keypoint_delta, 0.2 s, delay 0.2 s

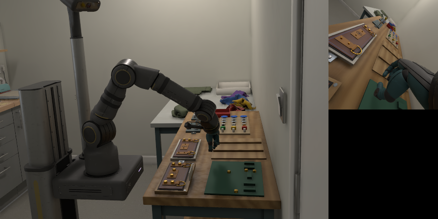R 165 491 1410, 0 100 0, 43 0 90, 10, tips 15 23 91, 14 55 92, 5 37 62. Base. Camera 546, -1 22 98, 100 6 0

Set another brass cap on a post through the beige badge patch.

R537510400499499496503500504t500500500i500500500m500500500 B500500500
